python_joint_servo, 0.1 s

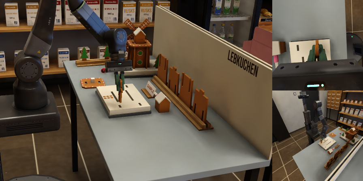R joints 1 27 112 -32 46 112, 433 -147 126, 0 -38 -93, -100 1 0, 8. Torso joints 426. Base. Camera -9 -1570 775, 31 86 -40, 95 -32 4
arm.servo_j([0.021, 0.464, 1.952, -0.551, 0.800, 1.962])
arm.gripper.move(0.008)
torso.move(0.426)
base.move(0.000, 0.000, 0.000)

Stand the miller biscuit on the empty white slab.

arm.servo_j([0.045, 0.472, 1.938, -0.494, 0.784, 1.906])
